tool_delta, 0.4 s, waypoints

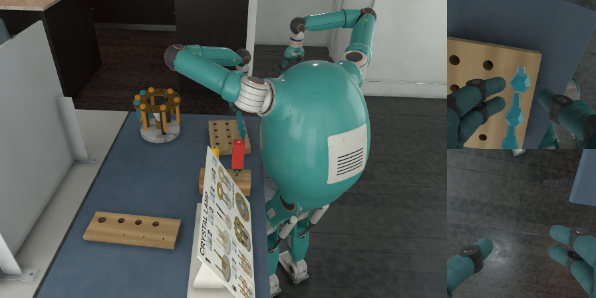R 333 717 1541, 0 100 0, -99 0 -16, 58, tips 0 -38 145, 12 37 147, -12 36 147. L 87 804 1393, 0 100 1, 98 0 20, 32, tips 0 25 145, 12 -24 146, -12 -24 147. Base. Camera 933, 1 60 80, 100 -2 0

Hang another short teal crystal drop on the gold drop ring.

R500500500500500500501t500500500i500500500m500500500 L499503529500500500501t500500500i500500500m500500500
